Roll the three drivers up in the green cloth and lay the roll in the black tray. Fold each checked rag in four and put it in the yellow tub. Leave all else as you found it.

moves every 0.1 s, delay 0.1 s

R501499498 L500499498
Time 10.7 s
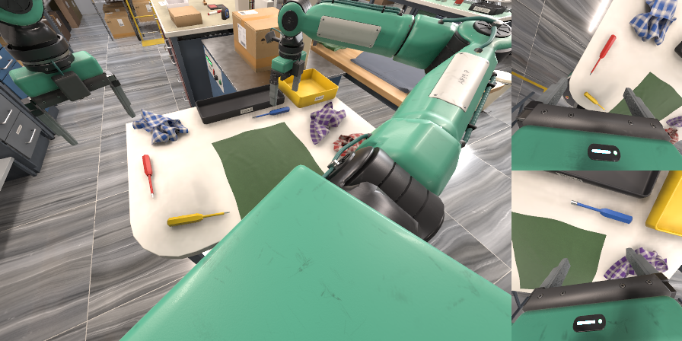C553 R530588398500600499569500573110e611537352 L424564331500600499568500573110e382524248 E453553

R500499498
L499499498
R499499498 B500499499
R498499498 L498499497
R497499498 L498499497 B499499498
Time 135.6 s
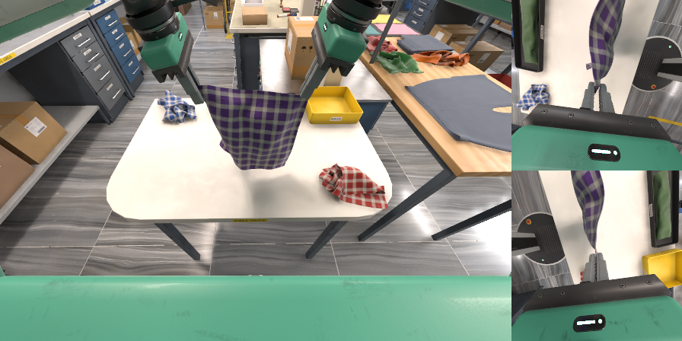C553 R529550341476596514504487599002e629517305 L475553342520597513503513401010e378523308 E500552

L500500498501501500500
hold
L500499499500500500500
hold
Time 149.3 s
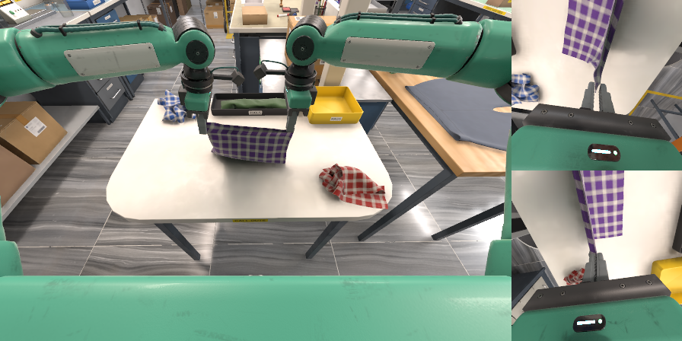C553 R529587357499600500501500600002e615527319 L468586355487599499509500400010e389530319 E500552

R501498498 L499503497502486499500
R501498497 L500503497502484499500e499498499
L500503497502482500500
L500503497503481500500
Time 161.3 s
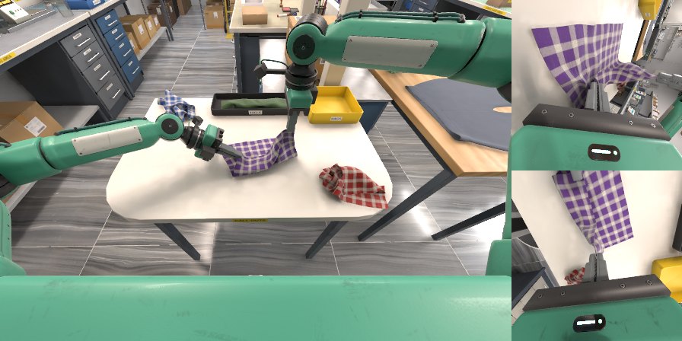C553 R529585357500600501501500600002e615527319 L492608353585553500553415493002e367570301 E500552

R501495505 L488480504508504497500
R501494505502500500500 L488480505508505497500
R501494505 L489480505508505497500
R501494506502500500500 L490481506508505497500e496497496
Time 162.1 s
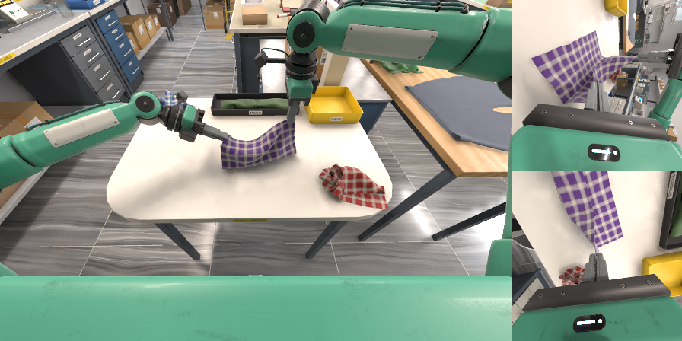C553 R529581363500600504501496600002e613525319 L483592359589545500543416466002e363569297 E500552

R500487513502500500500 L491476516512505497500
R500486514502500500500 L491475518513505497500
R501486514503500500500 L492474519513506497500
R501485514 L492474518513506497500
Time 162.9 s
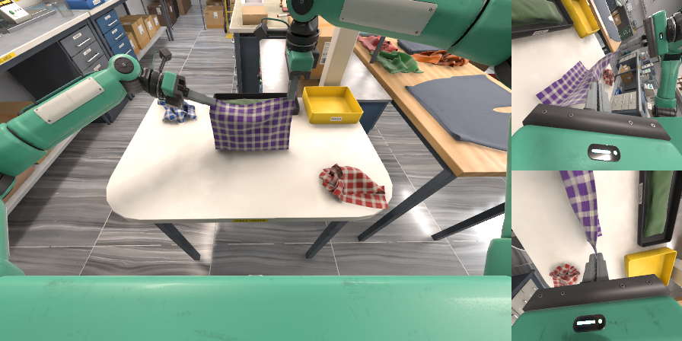C553 R529570375500599510501490599002e608520320 L475572375593536500527432432002e368570302 E500552

R501489510502500500500 L496482513511504497500
R501491508503500500500 L496486511510504498500
R501493505 L498490507508504498500
R500496503502500500500 L499493504507503498500
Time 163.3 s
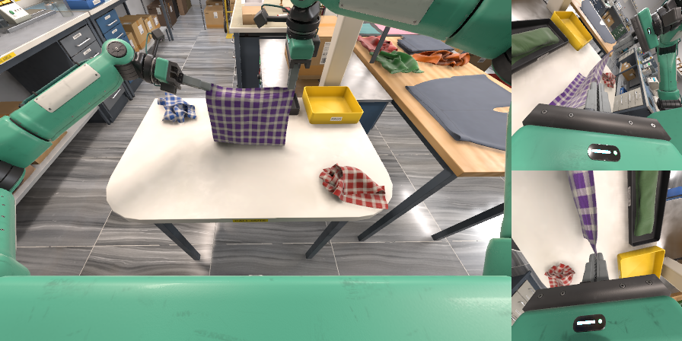C553 R530566380500599513501487599002e607519320 L473565380595532499519442421002e371570305 E500552

R500500499502500500500 L500498499506502499500
R501503495502500500500 L500502494505501500500
R501506490502500500500 L501506489505501500500
R501509486 L501509486504502500500
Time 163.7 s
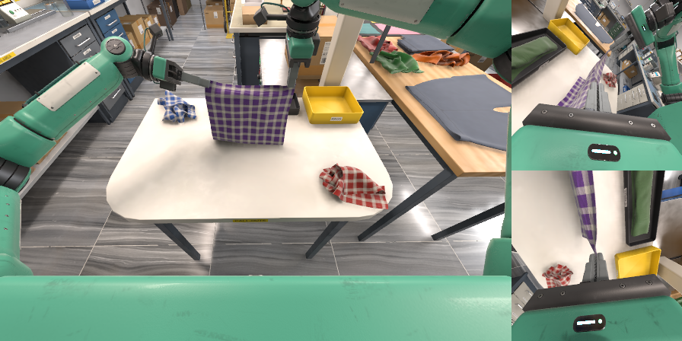C553 R530566379500599515501485599002e608519319 L473565380595531500516448416002e370572304 E500552

R501512484501500500500 L501511485503502500500
R501513483502500500500 L501512484503501500500
R501513482e508502497 L501513482501500501500e491503489
R501513480502500500500e508502496 L500514479499500501500e491501487
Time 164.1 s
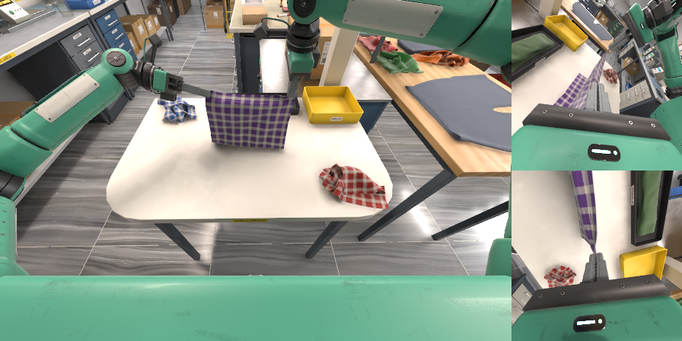C553 R529572373500598518501482598002e612521318 L473571374595531499515452414002e366574299 E500552

R501515477502500500500e509505497 L500515477498500501500
R501518475502500500500e509506497 L501517475498499501500
R501519473e509506497 L501518473498499501500
R500518472502500500500e509505497 L501519472498500501500
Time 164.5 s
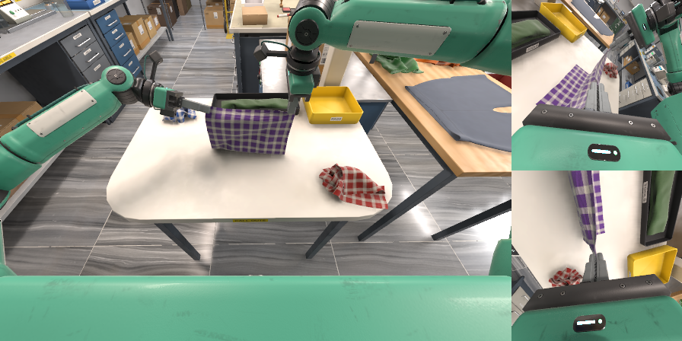C553 R529579364501598521501479598002e616523316 L473578364595532500517450415002e361575292 E500552

R500518471502500500500e508504497 L501518472498500501500
R501518472502500500500 L500518472498500501500
R501516474 L501516473498500501500
R501515475501500500500 L501514475498499501500
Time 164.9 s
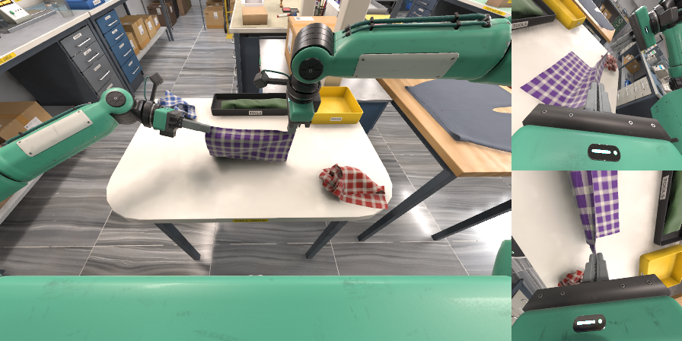C553 R529587352501597523501477597002e619524315 L473586353594533499518447417002e356576284 E500552

R501514476501500500500 L501513476497499501500
R501512477 L501512476496499501500
R501511477501500500500 L500512477495499501500
R501512476502500500500 L500511477495498501500
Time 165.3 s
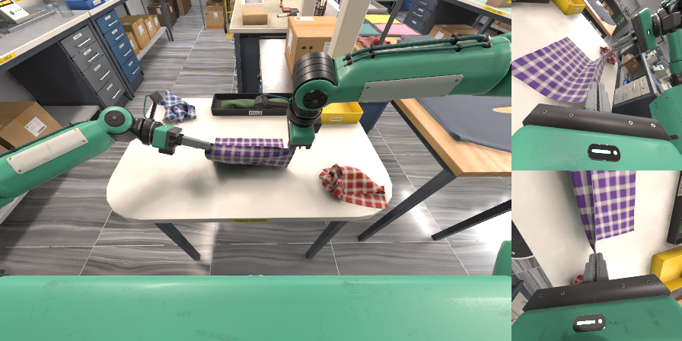C553 R529593342501597525501475597002e621526315 L473592343594535499520443420002e353576278 E500552

R500511476 L501511476495498501500
R500510478501500500500e500500501 L501510478495498502500
R501509481501500500500 L501509481495498502500
R501507484 L500507483495499501500e496494493
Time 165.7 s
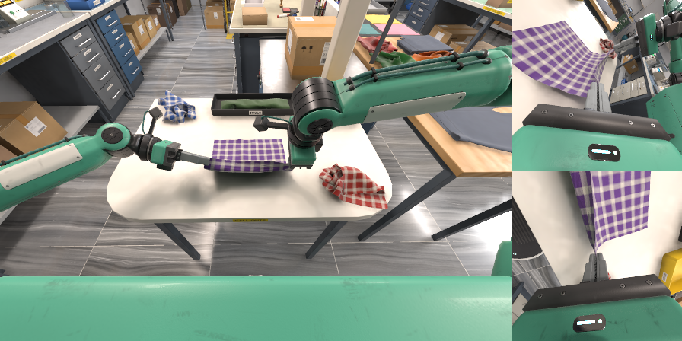C553 R529598333501596527501473596002e620527316 L473597334593537500524438426002e350575272 E500552

R501505488 L500504487496499500500
R501503492 L501502492
R500501496 L501502496499500501500
hold
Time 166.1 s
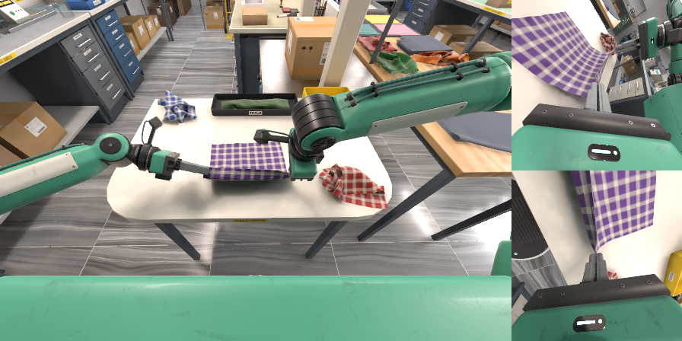C553 R529600329501596527501473596002e620528316 L473599329593537499525435429002e349573271 E500552

R501499499501500500500
hold
L501499498500499500500
hold
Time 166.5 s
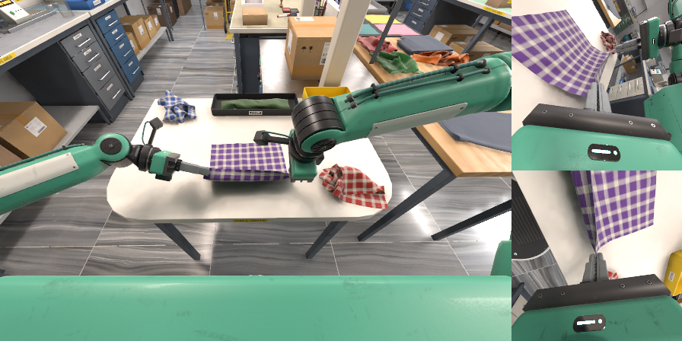C553 R529600329501596528501472596002e620528316 L473599329593537499526434429002e349573271 E500552

L500499499
hold
hold
L501499500
hold
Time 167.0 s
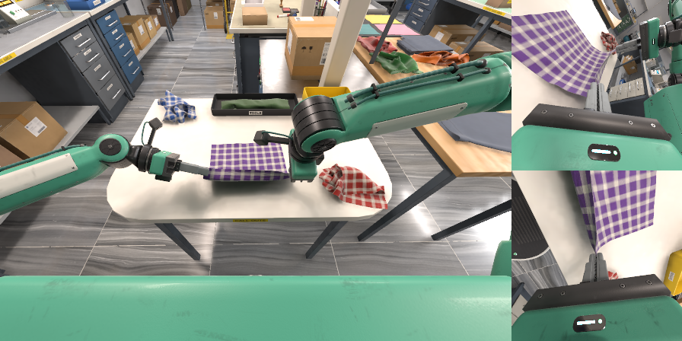C553 R529600329501596528501472596002e620528316 L473599329593537500526434429002e349573270 E500552

hold
hold
hold
R500498503498500500500 L500498503498500500500
R499497509496499500500 L500496508497499501500
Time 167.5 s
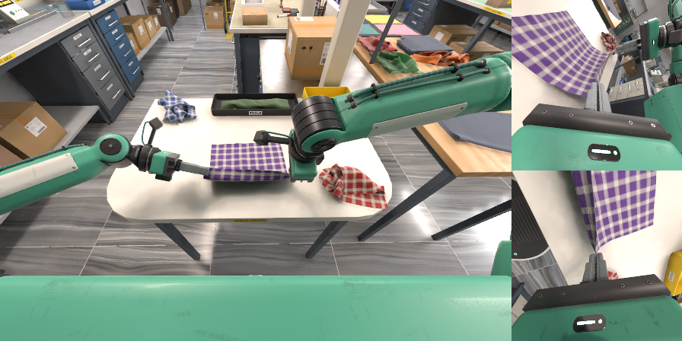C553 R529600329501596526501474596002e620528316 L473599330593537499526434430002e349573271 E500552

R498495516493499501500 L499494514495497502500
R498493522490499501500 L498492518493496502500
R498492527488499500500 L497492523491496502500
R498492529487498500500 L497492525490495503500
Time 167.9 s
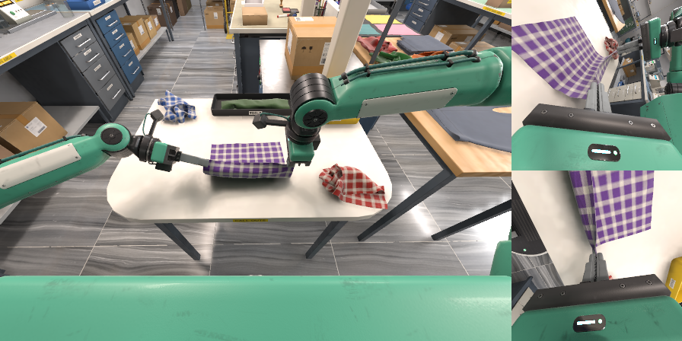C553 R528598338500599512499488599002e619529317 L472597338592540499531428438002e351573276 E500552

R498493528488498500500 L497494525490495503500
R498496526489499500500 L498496523490495503500
R498499524489499500500e484505510 L498499522490495503500
R498502523490499500500 L498503521491495504500e508496517
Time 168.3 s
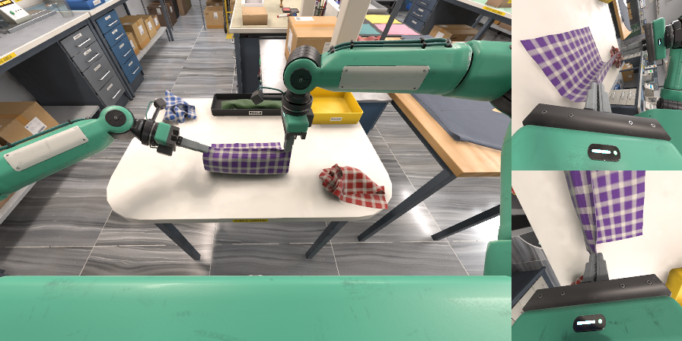C553 R527596350500600494497506600002e614532320 L470595348590544499539421452002e354573282 E500552

R498506523491499500500 L498506521491495504500e508497516
R499510523491499500500 L498508521491494504500e509499516
R499513523491500500500 L498511521490494503500e509501515
R499514522491500500500 L498512520491494503500
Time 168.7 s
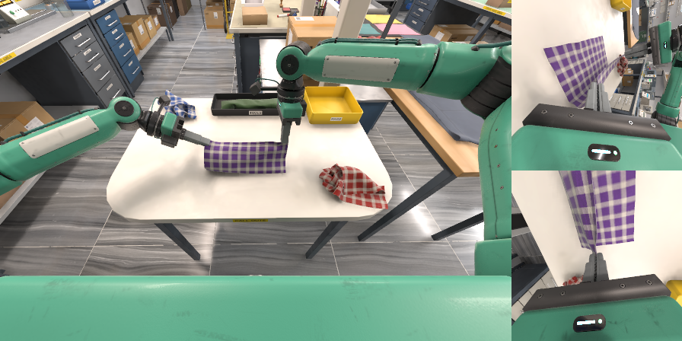C553 R526600360500598480496520598002e608536325 L469599358587549500546418467002e358571289 E500552

R499513519492499500500 L498513517491495504500
R499513516492499500500 L498512515492495504500
R499512514492500500500 L499512514492495504500
R499513513491500500500 L499513513492495504500
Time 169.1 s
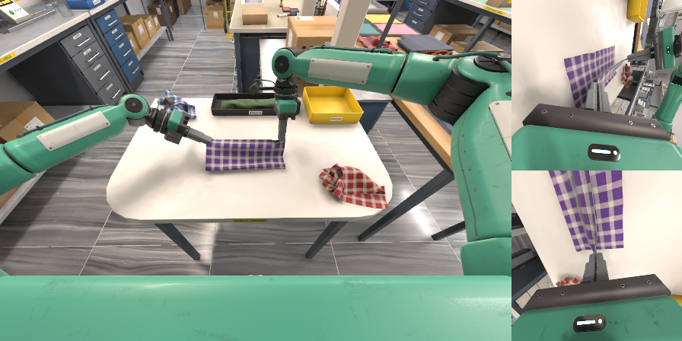C553 R526606368500595467495533594002e600543329 L469605365584554499553417481002e361572294 E500552

R500514512491500500500 L499513511493495504500
R499515511492500500500 L499514510493494504500
R499514510492500500500 L499514510493494503500
R500512508493500500500 L500512508494496503500
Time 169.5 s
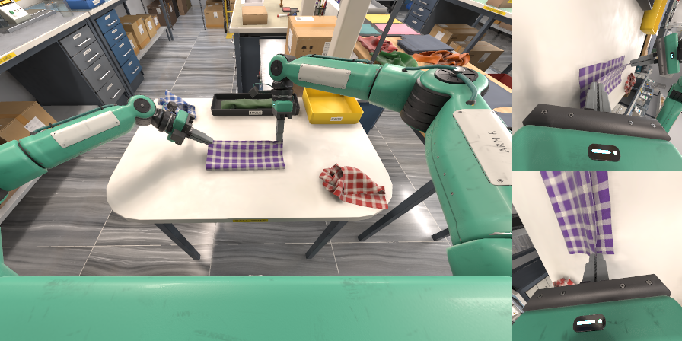C553 R525612373500589455495545589002e591549332 L468611370582558500558419494002e364573297 E500552

R500509506495500500500 L500509505496497503500
R500506503497500500500 L500505503498498502500
R501502501 L500502501
Le502498503
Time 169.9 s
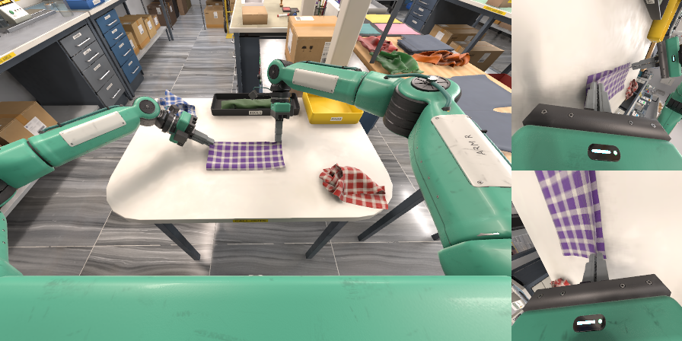C553 R525616375499587450495550587002e587553333 L468614372580560500560420499002e366573299 E500552

hold
L501498499
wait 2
R501499499499500500510 L501499499500500500510
R501500500499500500514 L500499499500500500512
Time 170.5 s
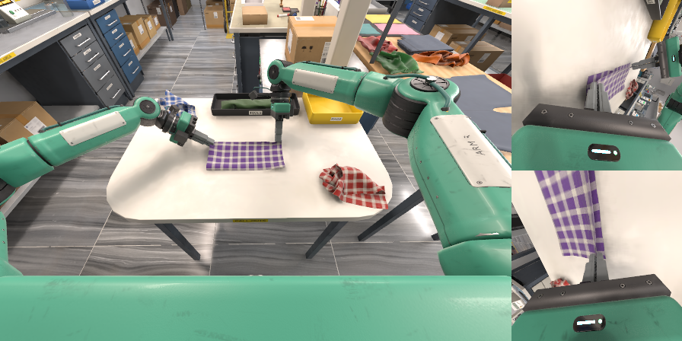C553 R525616375499587450495550587002e587553333 L468614372580560500560420499002e366572299 E500552

hold
hold
R501499499
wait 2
R501498501501500500500 L499497499
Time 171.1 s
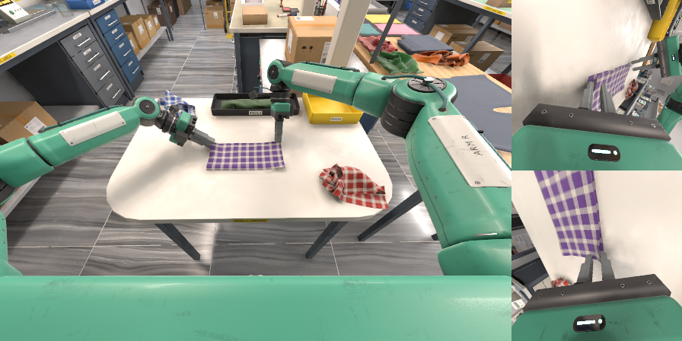C553 R525616376500586450495550586016e586553333 L468614372580560500560420499014e366572299 E500552

R501496502 L496496499
R501493504502501499500 L493494499500500501500
R501491506503502499503e494492501 L491493499e500500500
R501490506503502499503 L490492499e497497497
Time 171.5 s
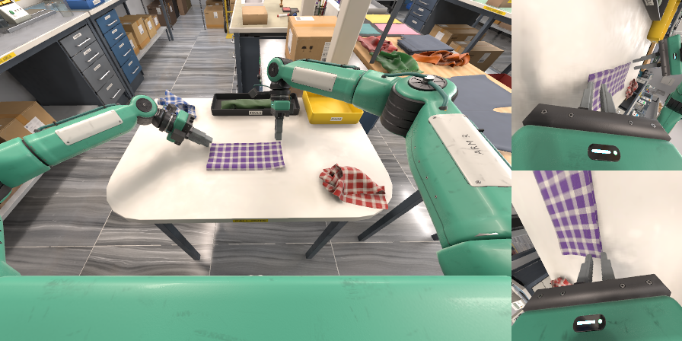C553 R525613378500588453498547588019e585551333 L464612372580561499561420499014e364572297 E500552

R501490505503503499500 L489492499500500501503
R500492503504503499500 L490491499
R501492502504504499500 L491491499500500502500
R501493499503506498500 L491491499500500503500
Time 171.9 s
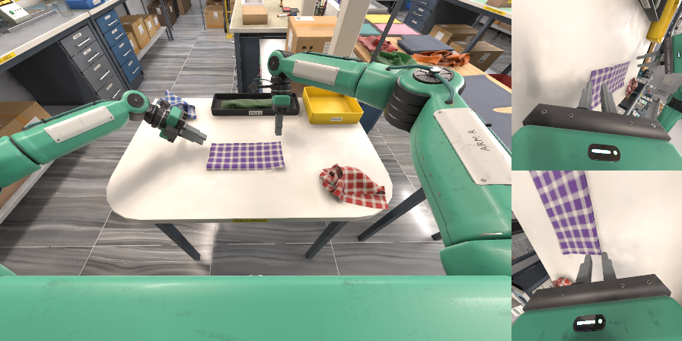C553 R525610380499590457502543590019e586548333 L460609372579562499562421499017e363569296 E500552

R500494497503508497504 L491490499500500504504
R499494495504510497500 L491490499500500506500
R500494494505512497500 L490489499500500507500
R501493494505514497500 L490488498500500509500
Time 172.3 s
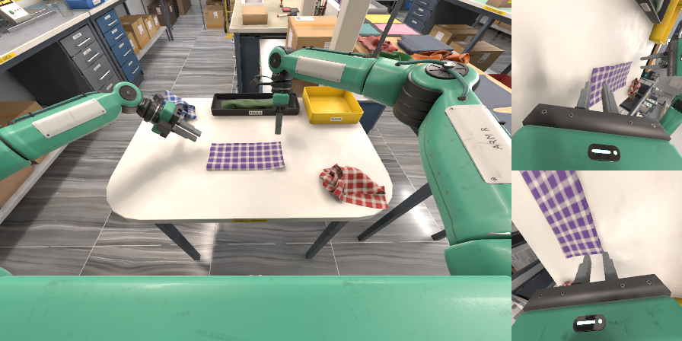C553 R524608379498592462517538591023e591545332 L456606372573568499568427499021e361565295 E500552

R500494493505515496504 L490487499500500510504
R499494492506516495500e509487496 L489487499500500510500
R499495491506516495500 L489488499500500511500
R500495491506517496500 L489487499500500512500
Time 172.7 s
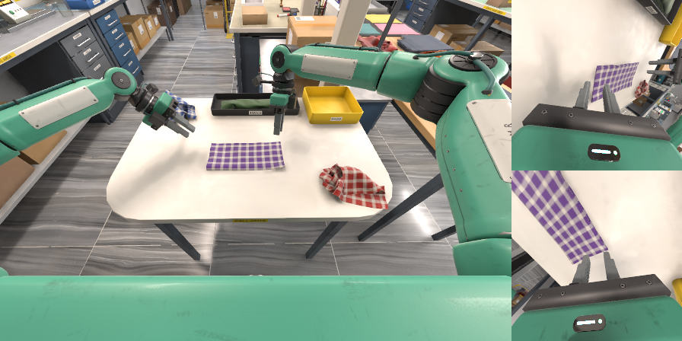C553 R524606376496596471541528587027e596540330 L450601372562578500578438499025e361560296 E500552

R500495492506518496505 L489487499500500512505e504482507
R500495491506518495500 L490486499500500512500
R500496491506517495500 L489486499500500513500
R500497491506516495500e503487497 L490487498500500512500
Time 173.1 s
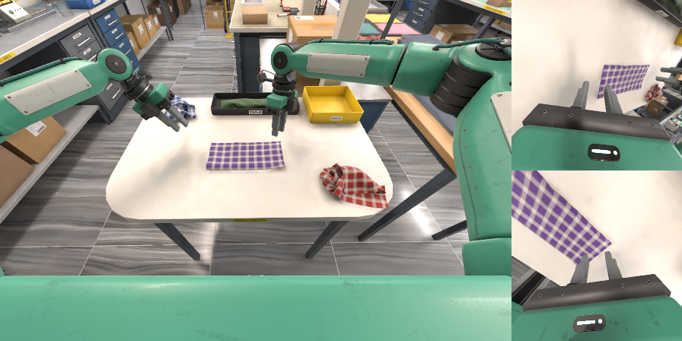C553 R523604373497598481564517575032e600535328 L445595372547588500588453499030e362552298 E500552

R500498491506516495504 L490488499500500512504
R500498492505516496500 L491488499500500512500
R500499492504515497500 L492489499500500511500
R500500492504515498500 L493490499500500510500
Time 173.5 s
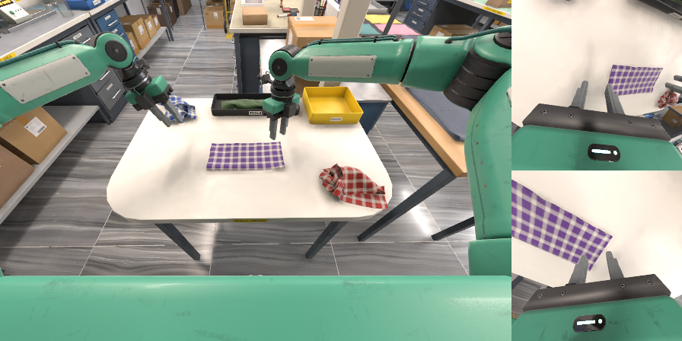C553 R523604369500599489580507559036e601531326 L441591372532595500595468499034e364547300 E500552

R499502490503517499503 L493490499500500509504
R499503490503518499500e502496498 L494491498500500508500
R499504490503518499500e500494498 L496493498500500506500
R498505490503518499500e499495499 L497495499500500504500
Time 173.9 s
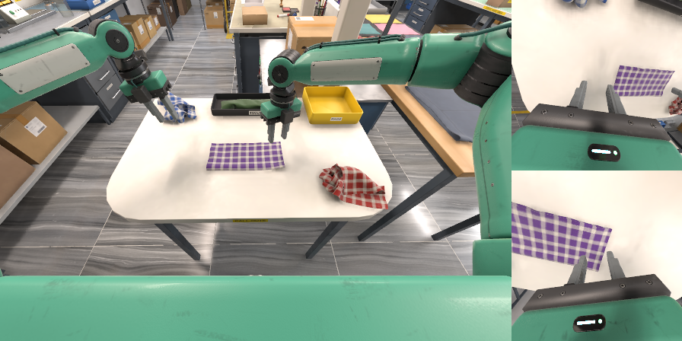C553 R522605366499600494593503537039e603528325 L438587372521598500598479499038e366543301 E500552

R499506490503517499503e500497499 L498496499500500503500
R499506491502516500500e499498500 L500498499500500502500
R500506492502514500500 L501499499500500501503
R500504493502511499500
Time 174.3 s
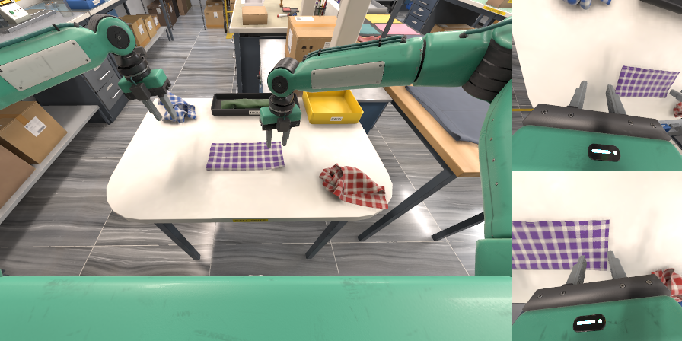C553 R521609362500600499599500512042e603526324 L438587372517598500598483499041e366543302 E500552

R500503494502509499500
R500501496501506500500
R500501497500503500503
hold
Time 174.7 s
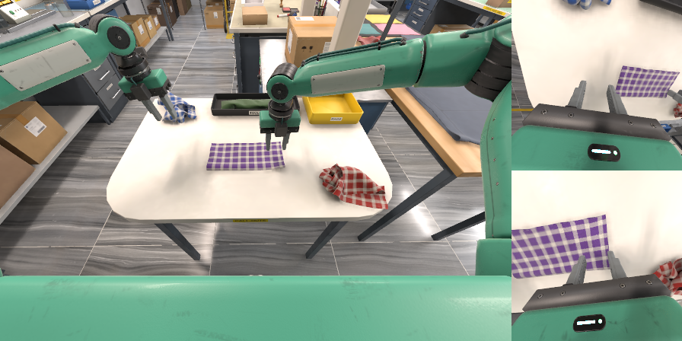C553 R521610361500600500600500504045e603526324 L438587372518598500598482499041e366543302 E500552

hold
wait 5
L501499498
hold
hold
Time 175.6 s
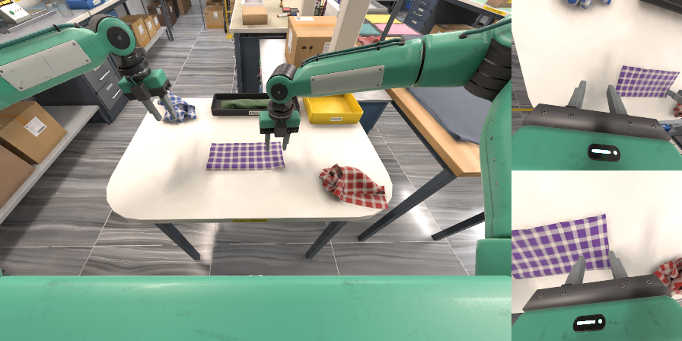C553 R521610361500600500600500504045e603526324 L438587372518598500598482499041e366543302 E500552

hold
R501501500
R500503501
R500507501
R500510502
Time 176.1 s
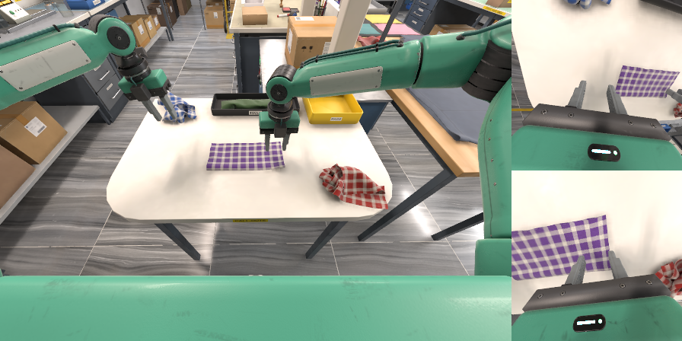C553 R521611361500600500600500504045e602527325 L438587372518598500598482499041e366543302 E500552

R500511502
R499511502
R499511502
R500510501500501500500
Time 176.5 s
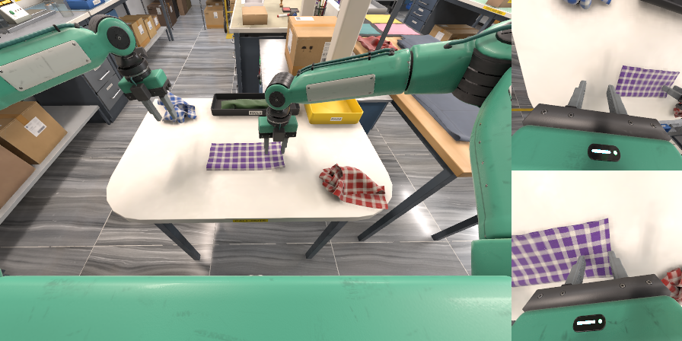C553 R520617363500600500600500504045e601530326 L438587372518598500598482499041e366543302 E500552

R501507500
R501505499 L501498499
R501504499
R501503499
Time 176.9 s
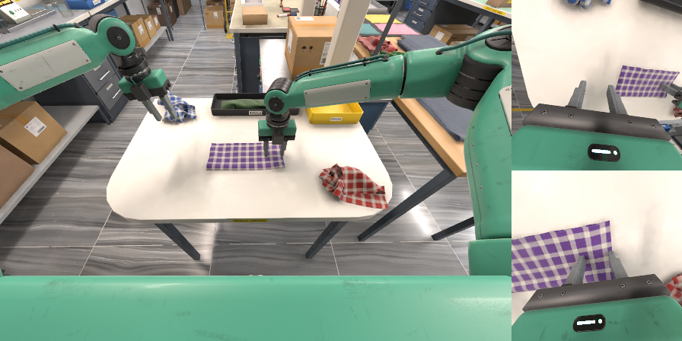C553 R520619363501600500600499504045e600532327 L438587372518598500598482499041e366543302 E500552

R501503499500500501497
R501503499500500501509
hold
hold
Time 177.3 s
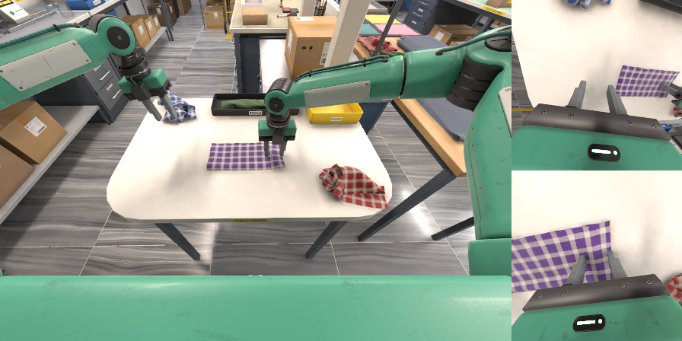C553 R520619363500600500600500504044e601532327 L438587372518598500598482499041e366543302 E500552

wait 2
R500503499500500500494
R499503499500500500490
R498503499
R498503498500500501494
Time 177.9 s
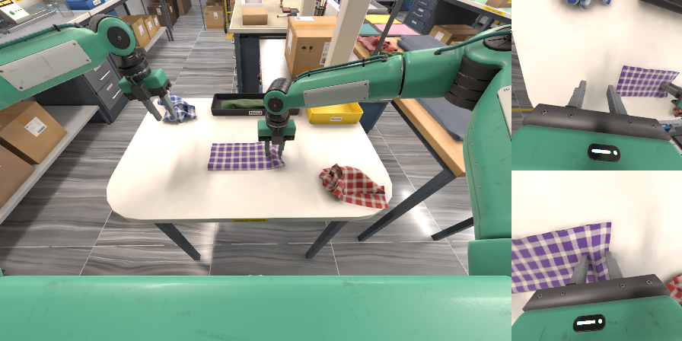C553 R520619363501600500600499503034e600532327 L438587372518598500598482499041e366543302 E500552

R498503498
R498503498500500501495e497500501
R497503498
R497503498500500501494
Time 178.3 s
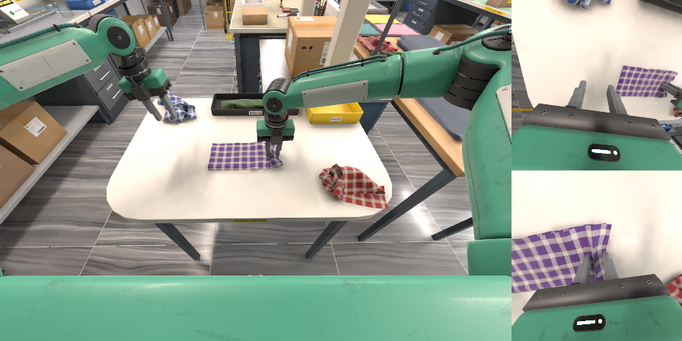C553 R519619363501600500600499503024e599531327 L438587372518598500598482499041e366543302 E500552

R498503499
R498503499499500500495
R498503499
R498503498500500501496
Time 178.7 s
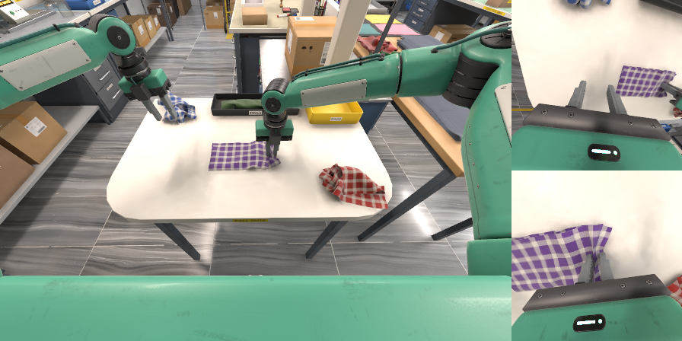C553 R518619363501600500600499503014e598531328 L438587372518598500598482499041e366543302 E500552

R498503498
R498503498500500500497
R498503499
R498503499
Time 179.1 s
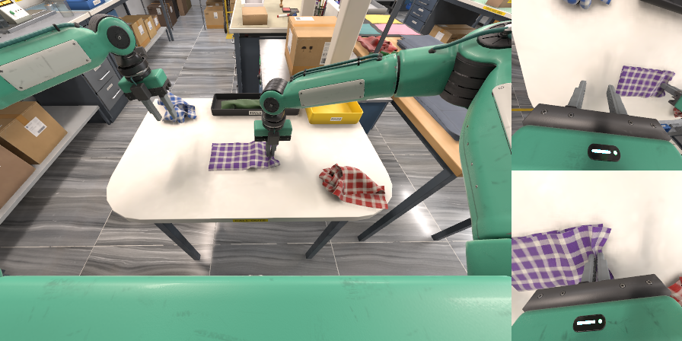C553 R517619363501600500600499503005e597531328 L438587372518598500598482499041e366543302 E500552

R498503498
R498503498
hold
hold
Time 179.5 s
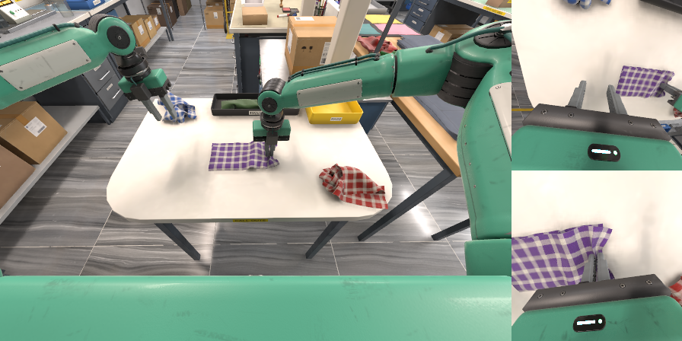C553 R516619363501600500600499503005e596531328 L438587372518598500598482499041e366543302 E500552

hold
R500501499 L498499500
R499498498 L495499501500500501500
R498493498500500500495 L491498503500500502500
R497488498500500499500 L488497505500500502500
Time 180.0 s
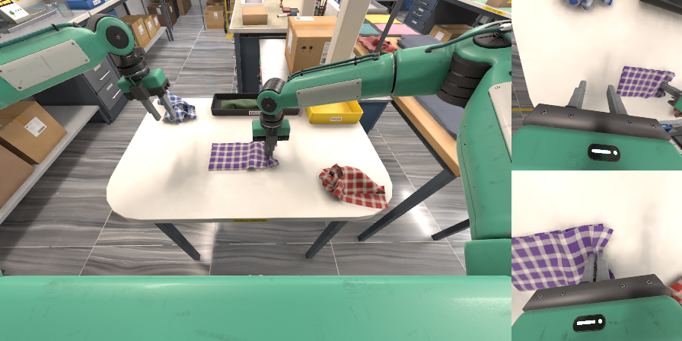C553 R516619363501600500600499503004e596530328 L436587372517599500599483499041e366543301 E500552

R497485498500500498500 L483496506500500503500
R496484498500500498500 L480496507500500503500
R496485499500501498500 L477495509500500504500
R496486499500501497500 L476495510500500504500
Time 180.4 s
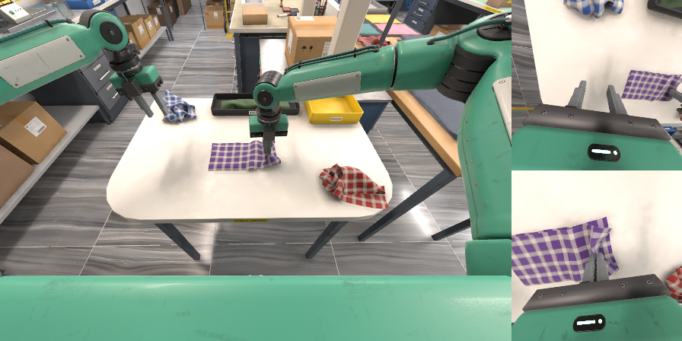C553 R514613362503600500600497503002e594527328 L428585376513599500599487499041e366542301 E500552

R494488498500500497500 L475495510500500504500
R491488498500500496500 L474495510500500504500e501495500
R488488498500501495500 L474495510501500504500
R485489498500501494500e472491503 L475495509501500504500
